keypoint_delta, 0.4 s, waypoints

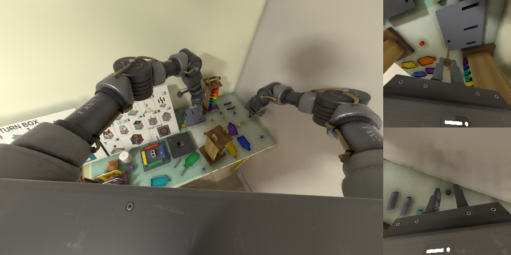R 405 663 538, 30 87 40, 80 0 -60, 32. L 54 571 500, 26 97 -3, 12 0 99, 17. Base. Camera 711, 0 85 53, 100 0 0

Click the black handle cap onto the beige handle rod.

R498532497500500501501500501 L500500500497500483501500516 B500500500
